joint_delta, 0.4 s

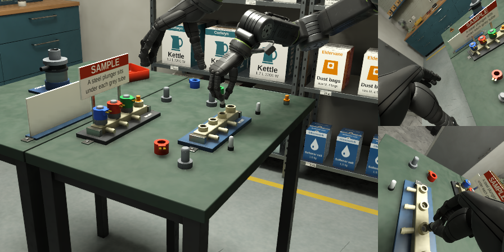R joints 49 31 -64 110 42 -70 26, 486 -12 91, 0 0 -100, 74 68 0, 4, tips 13 32 103, 20 49 105, 5 49 104, -8 34 48, -18 34 43. L joints 126 76 -121 116 74 -62 45, 506 333 260, 0 0 -100, -100 0 0, 81, tips 13 10 103, 18 -89 104, 3 -90 105, -11 -90 102, -24 -88 86. Torso joints 789. Base. Camera 261 1067 447, 26 -89 -37, -96 -29 2

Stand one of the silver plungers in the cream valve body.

R497490490489487506507496t501511496i499494497m500495498r500501499l500500500 L500500500500501500500500
